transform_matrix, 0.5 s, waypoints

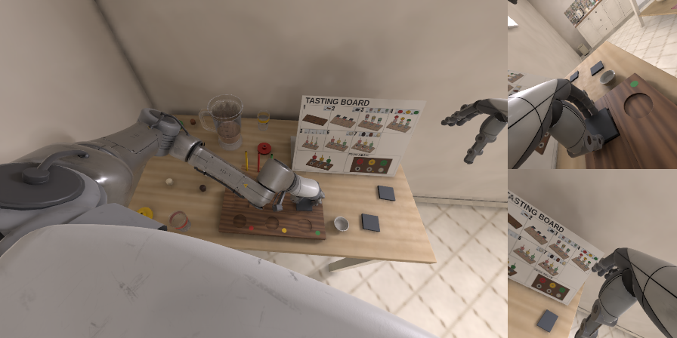R 612 -345 332, 0 0 -100, 98 19 0, 104, tips 9 -10 133, 25 112 135, 6 113 135, -11 113 131. L 446 -50 44, 11 -6 -99, -33 94 -9, 39, tips 14 -25 133, 25 -78 135, 7 -82 135, -11 -47 60. Base. Head 21 58. Camera 120 22 725, 49 19 -85, 35 -94 0
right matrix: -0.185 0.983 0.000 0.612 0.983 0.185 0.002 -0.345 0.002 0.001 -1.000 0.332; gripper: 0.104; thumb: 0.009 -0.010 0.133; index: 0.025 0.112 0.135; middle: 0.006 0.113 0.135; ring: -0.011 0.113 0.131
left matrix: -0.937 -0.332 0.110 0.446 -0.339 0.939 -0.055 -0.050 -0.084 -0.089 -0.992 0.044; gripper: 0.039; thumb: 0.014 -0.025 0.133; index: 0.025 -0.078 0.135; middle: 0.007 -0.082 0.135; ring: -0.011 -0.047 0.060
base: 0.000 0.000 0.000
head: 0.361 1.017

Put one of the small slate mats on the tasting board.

right matrix: -0.185 0.983 0.001 0.612 0.983 0.185 0.002 -0.344 0.001 0.001 -1.000 0.332; middle: 0.007 0.113 0.135
left matrix: -0.940 -0.335 0.064 0.441 -0.338 0.941 -0.028 -0.047 -0.051 -0.048 -0.998 0.042; gripper: 0.023; thumb: 0.016 -0.053 0.124; index: 0.024 -0.065 0.132; middle: 0.006 -0.067 0.130
head: 0.359 1.015
